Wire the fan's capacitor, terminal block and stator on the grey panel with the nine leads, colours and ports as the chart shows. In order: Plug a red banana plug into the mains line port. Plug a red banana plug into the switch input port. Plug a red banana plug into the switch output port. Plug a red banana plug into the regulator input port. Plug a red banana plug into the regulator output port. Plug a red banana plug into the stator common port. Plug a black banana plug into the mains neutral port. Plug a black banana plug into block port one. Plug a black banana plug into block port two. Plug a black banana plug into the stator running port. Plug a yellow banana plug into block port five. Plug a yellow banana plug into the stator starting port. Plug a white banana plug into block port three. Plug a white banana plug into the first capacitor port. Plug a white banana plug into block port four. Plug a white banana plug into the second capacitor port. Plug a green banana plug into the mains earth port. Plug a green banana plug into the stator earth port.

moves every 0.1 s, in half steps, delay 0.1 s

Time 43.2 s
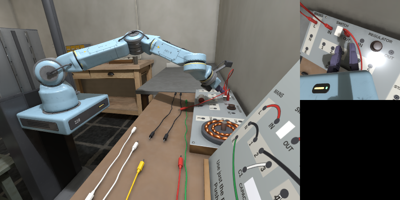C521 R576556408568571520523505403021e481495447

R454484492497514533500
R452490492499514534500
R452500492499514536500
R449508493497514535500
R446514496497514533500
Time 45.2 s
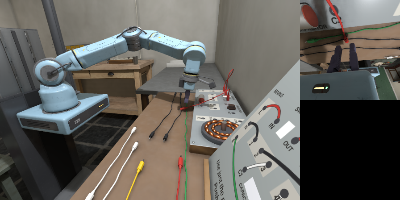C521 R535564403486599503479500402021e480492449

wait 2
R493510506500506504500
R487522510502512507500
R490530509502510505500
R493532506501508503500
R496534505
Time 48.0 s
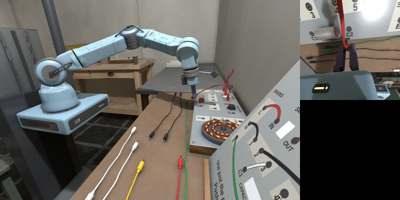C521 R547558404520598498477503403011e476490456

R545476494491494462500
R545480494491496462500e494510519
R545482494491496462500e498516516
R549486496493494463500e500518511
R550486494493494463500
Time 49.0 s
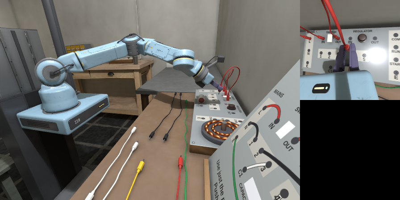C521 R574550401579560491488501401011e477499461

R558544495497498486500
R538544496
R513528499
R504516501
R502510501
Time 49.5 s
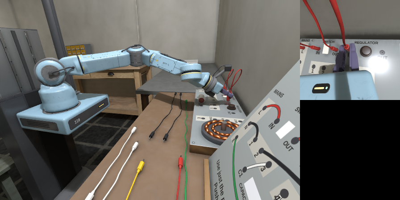C521 R584559400585552491489500401011e481513457

hold
R500500500
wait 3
R500508500
R501514498
R503516499501500498500
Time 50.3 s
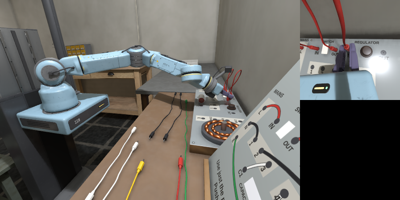C521 R584560400585552491489500401011e481514456

R500512500
R500514500
R500514500
hold
hold
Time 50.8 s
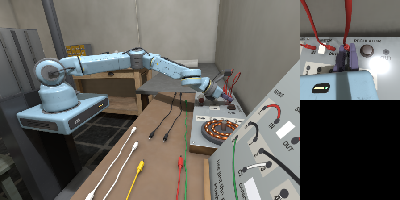C521 R584563400585551491489501401011e481516456

hold
hold
R502512501
R502520501
R502524501
R502528501
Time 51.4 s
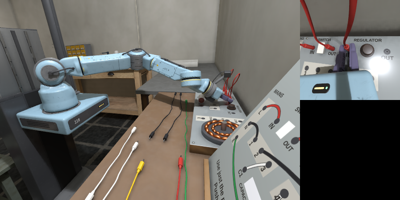C521 R584565400586551491489501401011e481518456

hold
R502520501
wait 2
R502512501
R502504501
R502500501
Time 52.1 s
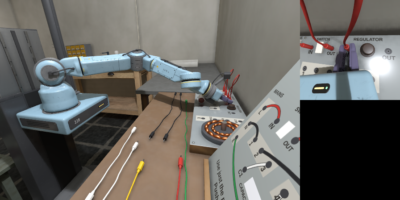C521 R584566400586551491489501401011e481518456

R502498501
hold
hold
R500498500500500500510
hold
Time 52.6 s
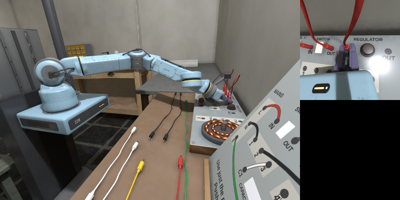C521 R584566400585552491489501401011e481518456

hold
hold
R491492501
R471480502502500501500
R454466501507506505500
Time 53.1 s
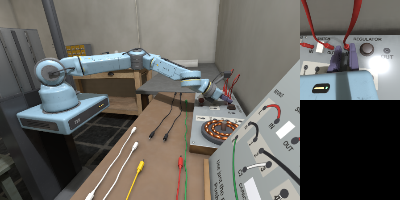C521 R583564400585552491489501401021e481517457

R449460503515514510500e480436529
R448460505522520515500
R447462503523522518500
R449464493525522519500
R452476481525522519500
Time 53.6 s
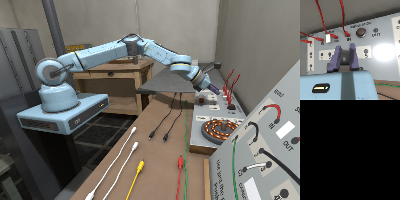C521 R569553401577563489474515405021e476499462

R456488465527522519500
R456498454527522519500e504456458
R458504444525524519500
R460508443525522519500
R460508439526522517500
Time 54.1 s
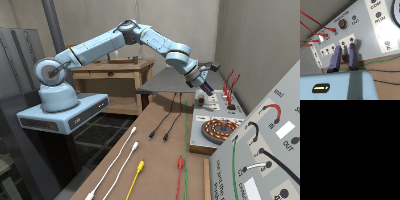C521 R557552389562578491450530418021e475484454

R460508439526522517500
R460508443525522519500
R459508441525522519500e510490437
R460508443525522519500e510494437
R459508441527524519500e508494430
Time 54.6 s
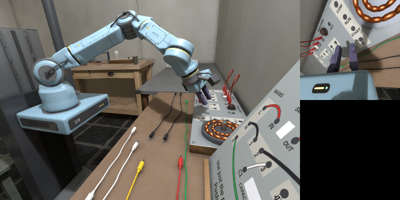C521 R545554373547588499429537439021e478478437

R461506441526522517500
R459508441526522517500
R461506441525522519500
R462506444525522519500
R460506443526522517500
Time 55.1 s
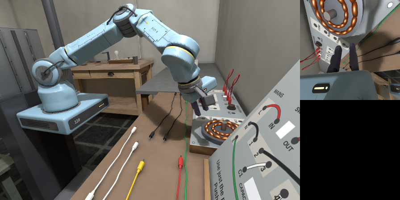C521 R535556357532594513413534466021e479476417

R460506443526522517500
R460506443526522517500
R460506443526522517500
R461506441525522519500
R462508444525522519500
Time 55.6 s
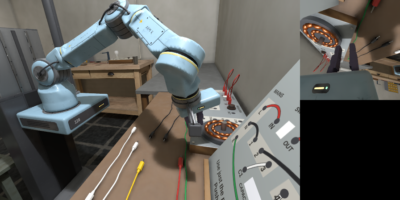C521 R524558341521593530403524493021e477478394

R463510447526522517500
R463514447526522517500
R467520453524520516500
R472524457522520515500
R478520468517514511500
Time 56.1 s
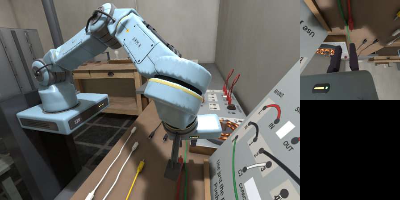C521 R514562327514587548402506517021e471486371

R488514482509508506500
R495508491505506504500
R497504497
R497502497
hold
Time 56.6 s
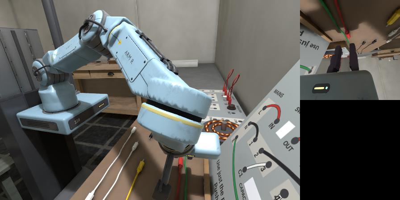C521 R511565323513584553403500523021e468491362

hold
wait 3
R500512511502502501500
R501526520502504501500
R502532518502504501500
R502530512
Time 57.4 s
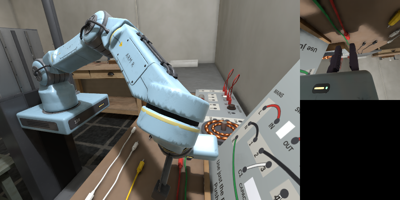C521 R512567325513584553403499525021e469492363

R502528505e510520508
R504526501
R501516498
hold
R500500500
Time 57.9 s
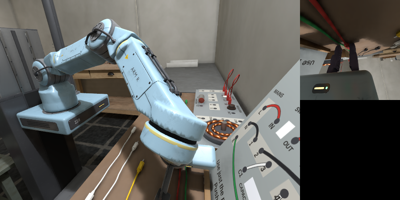C521 R512574326513583554403499526021e471496364

R500500500500500500479
R500502500
hold
hold
hold
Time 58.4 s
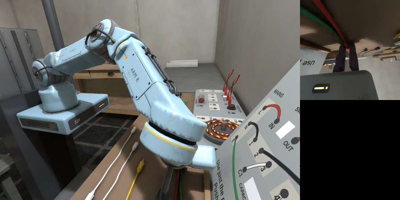C521 R512574326513583554403499526011e471497364

hold
hold
hold
R500476504498500499500
R499450514496498499500
R499444545490490492500
